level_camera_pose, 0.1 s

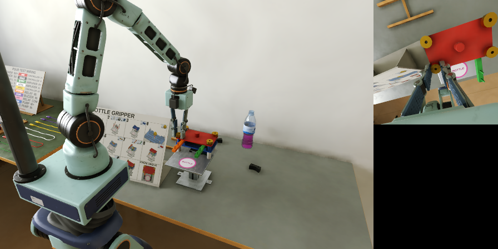R -30 512 914, -1 100 0, 89 1 -45, 24. Base. Camera 743, 0 46 89, 100 0 0
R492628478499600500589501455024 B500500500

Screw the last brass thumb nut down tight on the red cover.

R492628478499600501592501460015
